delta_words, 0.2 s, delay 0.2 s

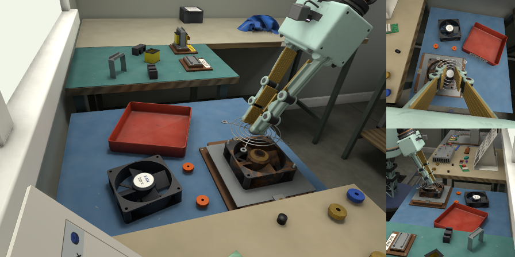R 154 283 459, -42 90 -11, -27 -1 96, 28. Camera 413, 3 57 82, 100 -6 0

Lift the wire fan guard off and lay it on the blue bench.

R left 30 down 1 away 98 tipaway 1 cw 3 tipleft 3 close 6
